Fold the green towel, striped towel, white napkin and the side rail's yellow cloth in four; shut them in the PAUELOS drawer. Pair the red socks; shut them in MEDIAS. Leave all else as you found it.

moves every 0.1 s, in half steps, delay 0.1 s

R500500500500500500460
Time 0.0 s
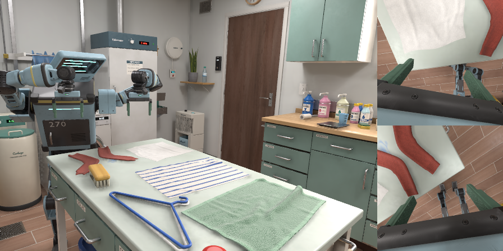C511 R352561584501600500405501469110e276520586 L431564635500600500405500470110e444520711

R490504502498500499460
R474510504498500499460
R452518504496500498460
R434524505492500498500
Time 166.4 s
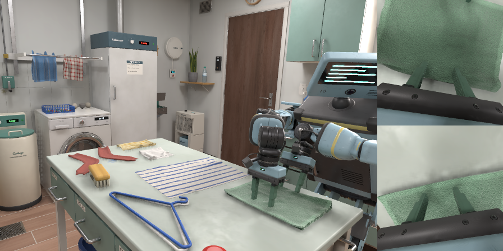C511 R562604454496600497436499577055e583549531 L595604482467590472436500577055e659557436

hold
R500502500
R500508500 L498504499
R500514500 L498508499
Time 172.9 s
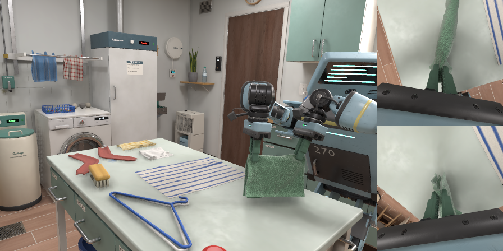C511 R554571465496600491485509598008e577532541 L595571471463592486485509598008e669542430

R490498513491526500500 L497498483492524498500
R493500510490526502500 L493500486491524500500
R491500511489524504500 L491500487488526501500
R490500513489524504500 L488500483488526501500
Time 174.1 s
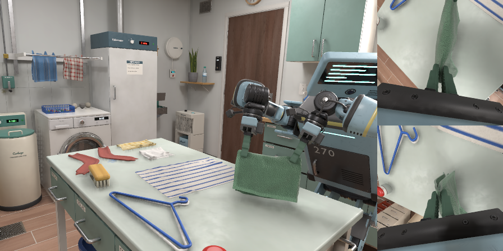C511 R548570473481595474537531588008e564528562 L586570460453587488536532588008e674544427

R491500514489524504500 L473500481490524502500
R491500514488524503500 L472500479488524503500
R491500516488524503500 L472500480488526503500
R491500516489524504500 L472500480488524501500
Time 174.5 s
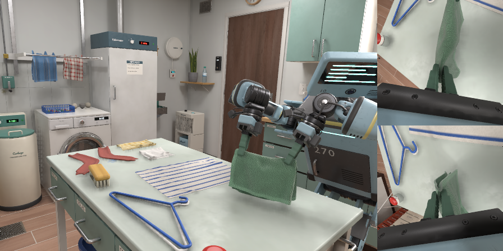C511 R545570476472591470552541575008e562527569 L579570455448585490552540575008e673545427

R491500516490526502500 L470500479488524501500
R491500516490526502500 L470502479489524504500
R491502516489524504500 L470502479489524504500
R494502513490518502500 L476500485490520502500
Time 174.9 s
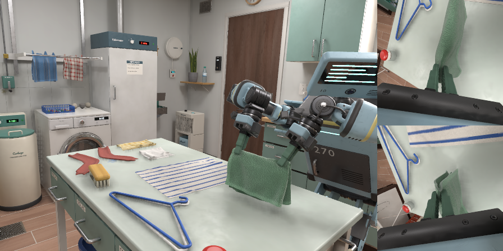C511 R544570480465588469563547561008e561526573 L572571450445583493563547562008e671546428

R496500509493514501500 L483500490493514501500
R497498505 L490500493
R499500502499504502500 L497500497
L500500500498502499500
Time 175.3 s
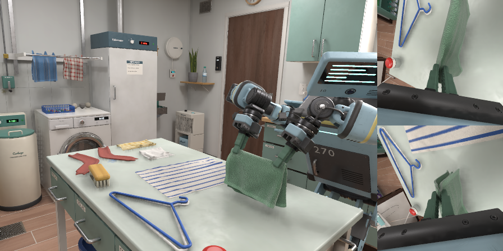C511 R543571481462587468567549556008e561526575 L570571449444583494566549556008e670547429

hold
hold
hold
hold
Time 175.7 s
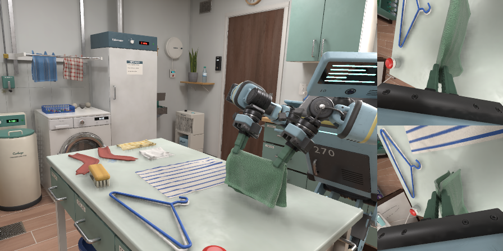C511 R543571481462587469567549556008e561526575 L570571449445583494567549556008e670547429

hold
hold
hold
hold
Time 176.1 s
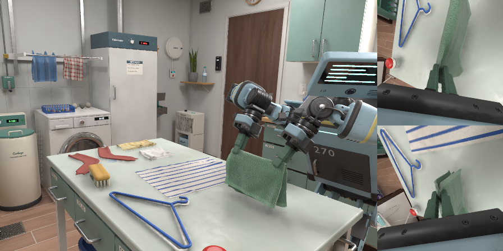C511 R543571481462587469567549556008e561526575 L570571449445583494567549556008e670547429

hold
hold
hold
hold
